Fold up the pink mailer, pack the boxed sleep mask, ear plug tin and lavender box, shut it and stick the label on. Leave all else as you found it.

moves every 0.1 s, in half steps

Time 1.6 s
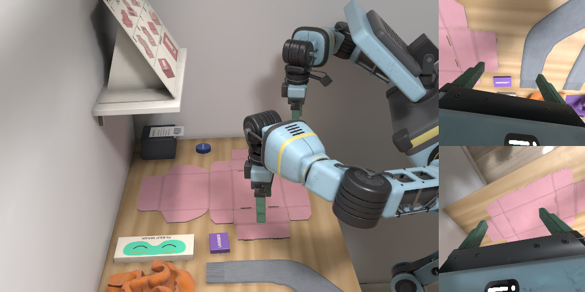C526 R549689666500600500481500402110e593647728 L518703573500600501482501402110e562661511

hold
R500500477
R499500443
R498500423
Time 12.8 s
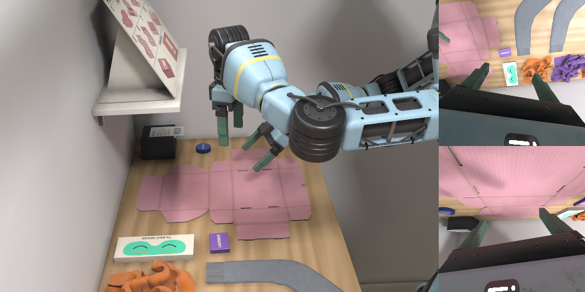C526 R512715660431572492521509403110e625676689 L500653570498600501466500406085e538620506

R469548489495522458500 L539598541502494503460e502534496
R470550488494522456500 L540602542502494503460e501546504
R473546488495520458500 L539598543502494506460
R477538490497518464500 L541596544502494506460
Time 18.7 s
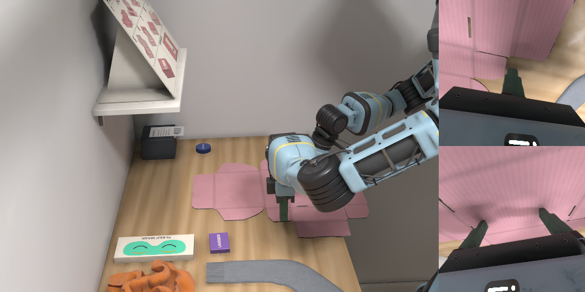C526 R553734657463593500501500400110e642682692 L532731602500600500500500400000e548662528

L493526498
L497520500
L498510501
hold
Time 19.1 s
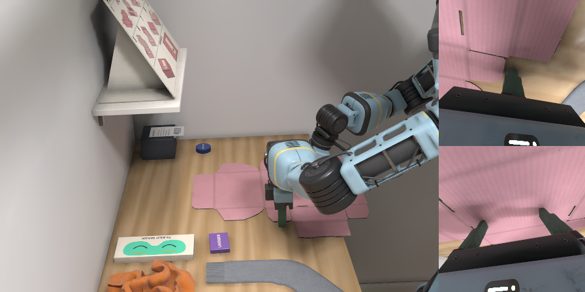C526 R553734657463593500501500400110e641682692 L531735601500600500500500400000e549663529

hold
L500502510
L500496520
L500484523
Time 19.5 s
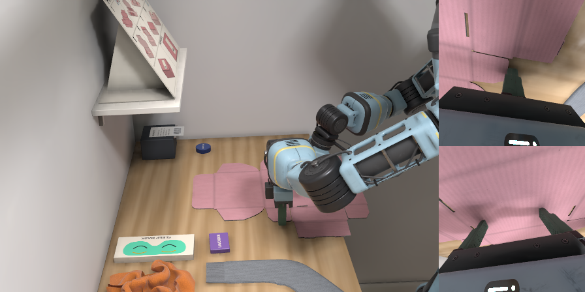C526 R553734657463593500501500400110e642682692 L531735603500600500499500400000e549663531

L498468514
L499456518e488476507
L499452528
L500454546503500500500
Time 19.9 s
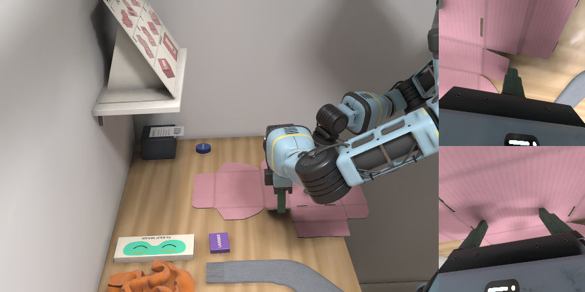C526 R553734657464593500500500400110e642682692 L531725607500600499500499400000e547659533

L499464561507500499500
L502482577516500498500
L501502590524500499500
L502526587530500500500
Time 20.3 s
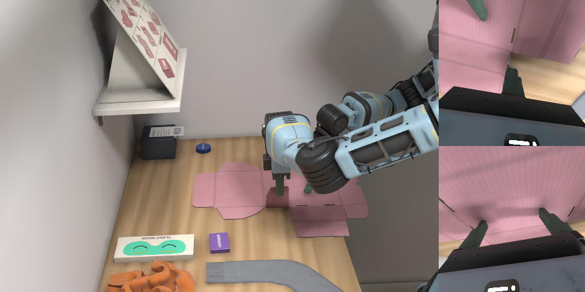C526 R553734657464593500500500400110e642682692 L531722621500600509500509400000e548658542

L500522578536500500500
L500534558530500500500
L500542546520500500500e518520517
L499544531510498500500
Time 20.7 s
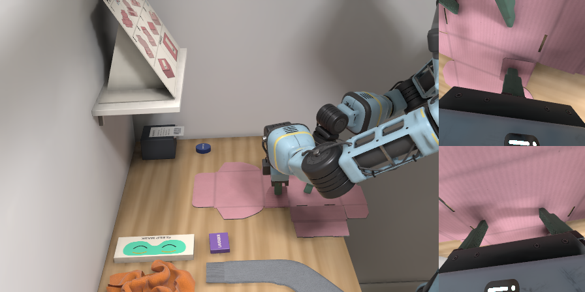C526 R553734657464593500500500400110e642682692 L531730635500595530500530405000e552664546

L499540518
L501526507
hold
hold
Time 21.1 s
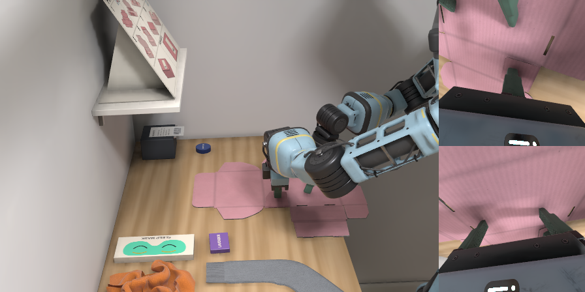C526 R553734657464593500500500400110e642682692 L531733636500595531500531405000e554665548

R508494504499498496460
R503468513499498493460e490480520
R479458544499498493460
R463472567499498488460
